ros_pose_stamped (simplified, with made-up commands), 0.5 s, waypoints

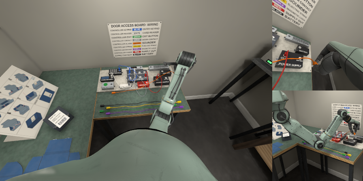R 723 -139 1033, 9 -10 -99, 99 -12 10, 1, tips 20 42 149, 22 70 151, 8 54 76, -13 52 68. Base. Head 14 53. Camera 102 17 1568, 58 14 -80, 23 -97 0
pose: {position: {x: 0.7229, y: -0.1393, z: 1.0333}, orientation: {x: 0.750, y: 0.658, z: 0.001, w: 0.066}}
gripper: {position: 0.0005}
thumb: {thumb_x: 0.0199, thumb_y: 0.0424, thumb_z: 0.1487}
index: {index_x: 0.0218, index_y: 0.0698, index_z: 0.1507}
middle: {middle_x: 0.0083, middle_y: 0.0543, middle_z: 0.0757}
ring: {ring_x: -0.0133, ring_y: 0.0519, ring_z: 0.0676}
base: {forward: 0.0000, left: 0.0000, turn_left: 0.000}
head: {pan: 0.236, tilt: 0.926}

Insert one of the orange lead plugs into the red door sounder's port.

pose: {position: {x: 0.7123, y: -0.0629, z: 1.0652}, orientation: {x: 0.788, y: 0.597, z: 0.144, w: -0.038}}
gripper: {position: 0.0001}
thumb: {thumb_x: 0.0227, thumb_y: 0.0624, thumb_z: 0.1417}
index: {index_x: 0.0253, index_y: 0.0487, index_z: 0.1429}
middle: {middle_x: 0.0082, middle_y: 0.0543, middle_z: 0.0756}
ring: {ring_x: -0.0133, ring_y: 0.0520, ring_z: 0.0676}
head: {pan: 0.234, tilt: 0.926}
